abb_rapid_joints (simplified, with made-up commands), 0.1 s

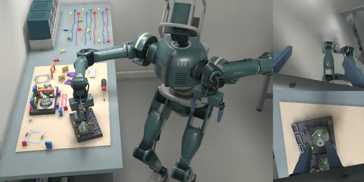R joints 86 44 -77 85 -94 100 -16, 524 -254 126, -1 0 -100, 84 -55 0, 30. L joints -13 128 36 105 131 -96 33, 367 317 323, 0 0 -100, 0 -100 0, 110. Torso joints 369. Base. Camera 1468 750 1339, -64 -46 -61, -58 82 -1
T_ROB_R: MoveAbsJ [86.2,44.1,-76.9,85.2,-93.5,100.4,-16.3], v10, fine, tool0;
T_ROB_R: g_MoveTo 29.6;
T_ROB_L: MoveAbsJ [-12.6,127.9,35.7,104.6,130.8,-96.4,33.4], v10, fine, tool0;
T_ROB_L: g_MoveTo 110.0;
Set_torso [368.6];
Set_base [0.0,0.0,0.0];

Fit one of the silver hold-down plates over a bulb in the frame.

T_ROB_R: MoveAbsJ [86.3,44.1,-76.9,85.3,-93.5,100.5,-16.2], v100, fine, tool0;
T_ROB_L: MoveAbsJ [-12.5,127.8,35.7,104.8,130.8,-96.5,33.5], v200, fine, tool0;
Set_base [-12.2,-15.0,3.9];
